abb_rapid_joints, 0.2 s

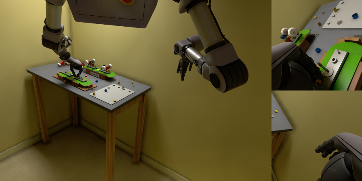R joints -36 30 139 9 -65 24, 306 -329 1006, 0 0 -100, 100 0 0, 96, tips 15 -12 123, 26 105 124, 5 106 125, -16 106 122, -40 102 103. L joints 26 20 54 55 -73 -81, 524 365 845, 1 1 -100, -49 87 0, 4, tips 16 -36 124, 21 -56 125, 5 -55 125, -11 -40 61, -27 -38 56. Torso joints 764. Base. Camera -693 -130 1348, 90 4 -43, 9 -99 8
T_ROB_R: MoveAbsJ [-35.7,29.6,139.2,9.3,-64.6,24.4], vmax, fine, tool0;
T_ROB_R: g_MoveTo 96.0;
T_ROB_R: Set_thumb [15.0,-12.0,123.1];
T_ROB_R: Set_index [25.9,105.4,124.4];
T_ROB_R: Set_middle [5.0,106.3,125.3];
T_ROB_R: Set_ring [-16.1,106.2,121.7];
T_ROB_R: Set_little [-39.7,102.0,103.2];
T_ROB_L: MoveAbsJ [25.7,20.4,54.4,55.1,-72.9,-81.2], vmax, fine, tool0;
T_ROB_L: g_MoveTo 4.4;
T_ROB_L: Set_thumb [16.0,-35.9,124.3];
T_ROB_L: Set_index [21.2,-56.0,125.3];
T_ROB_L: Set_middle [5.0,-54.6,125.4];
T_ROB_L: Set_ring [-11.4,-40.2,60.5];
T_ROB_L: Set_little [-27.1,-37.6,55.6];
Set_torso [763.8];
Set_base [0.0,0.0,0.0];

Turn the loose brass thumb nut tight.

T_ROB_R: MoveAbsJ [-35.7,29.5,139.2,9.4,-64.7,24.4], vmax, fine, tool0;
T_ROB_L: MoveAbsJ [31.9,19.9,45.0,54.4,-77.9,-92.4], vmax, fine, tool0;
T_ROB_L: g_MoveTo 0.0;
T_ROB_L: Set_thumb [17.0,-54.2,117.3];
T_ROB_L: Set_index [20.3,-45.9,121.3];
T_ROB_L: Set_middle [5.0,-45.4,121.1];
T_ROB_L: Set_ring [-11.4,-40.7,58.6];
T_ROB_L: Set_little [-27.1,-37.7,54.8];
Set_base [0.1,-0.1,0.0];
